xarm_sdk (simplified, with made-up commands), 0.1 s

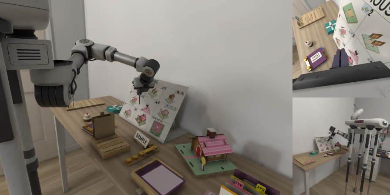R 678 176 1039, 10 69 -72, 99 -15 0, 2. Base. Camera 206 -673 1301, 50 82 -29, 86 -51 4
arm.set_servo_cartesian([678.0, 175.8, 1038.6, 179.9, -43.9, 81.5])
arm.set_gripper_position(19)
base.move(0.0, 0.0, 0.0)

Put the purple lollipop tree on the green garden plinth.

arm.set_servo_cartesian([693.4, 123.3, 1040.6, 179.9, -43.9, 80.5])
arm.set_gripper_position(3)
base.move(0.0, 0.1, 0.0)
